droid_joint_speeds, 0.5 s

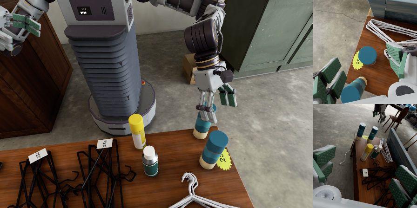R joints 36 38 -13 123 -87 85 -28, 488 -93 492, 15 83 -54, 99 -12 9, 112. L joints 56 68 -48 92 51 -84 -119, 659 553 334, 39 34 -86, 68 -74 1, 91. Torso joints 190. Camera 1003 382 730, -68 -6 -73, -6 100 -2

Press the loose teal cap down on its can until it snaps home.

[0.00, 0.00, 0.00, 0.00, 0.00, 0.00, 0.00, 0.00, 0.01, 0.01, 0.01, 0.03, 0.01, -0.03, 0.01, 0.00, 0.000]
